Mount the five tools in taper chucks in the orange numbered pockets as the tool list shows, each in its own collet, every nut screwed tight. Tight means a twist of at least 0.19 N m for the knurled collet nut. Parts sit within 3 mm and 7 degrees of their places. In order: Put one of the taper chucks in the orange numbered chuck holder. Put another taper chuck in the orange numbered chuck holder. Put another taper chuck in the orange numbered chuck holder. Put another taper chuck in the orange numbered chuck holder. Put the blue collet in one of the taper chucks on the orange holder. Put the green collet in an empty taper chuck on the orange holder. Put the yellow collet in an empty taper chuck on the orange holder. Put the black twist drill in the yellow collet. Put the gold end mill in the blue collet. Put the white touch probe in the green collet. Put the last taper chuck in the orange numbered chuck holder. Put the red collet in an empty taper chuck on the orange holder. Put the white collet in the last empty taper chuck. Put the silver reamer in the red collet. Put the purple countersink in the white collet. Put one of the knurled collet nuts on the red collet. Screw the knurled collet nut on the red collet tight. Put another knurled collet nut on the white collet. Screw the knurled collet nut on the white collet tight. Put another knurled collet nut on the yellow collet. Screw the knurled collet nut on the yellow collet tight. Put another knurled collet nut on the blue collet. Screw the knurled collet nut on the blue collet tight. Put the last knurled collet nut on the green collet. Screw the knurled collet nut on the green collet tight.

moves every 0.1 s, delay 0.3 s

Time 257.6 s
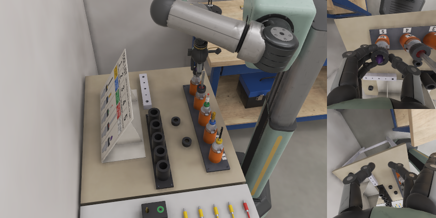C548 R519703590500600500599500484030t500476645i523603629m500523647r477599633e580614626 L543733522501600510500510400035t500524644i523483645m500471647r477483644e504623464

Le500504500
L501500499
hold
hold
hold
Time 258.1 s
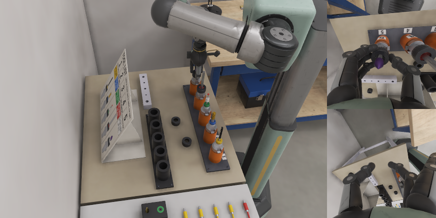C548 R519704590500600500599500484030t500476645i523603629m500523647r477599633e580615626 L542737523502600508500508400035t500524644i523483645m500471647r477484644e505625466

L500499499500513500500
L500499499500527500500e500500500
L500499499500540500500e499500499
L499499500500549500500
L499499500500553500500
L499499500500554500500e505494508
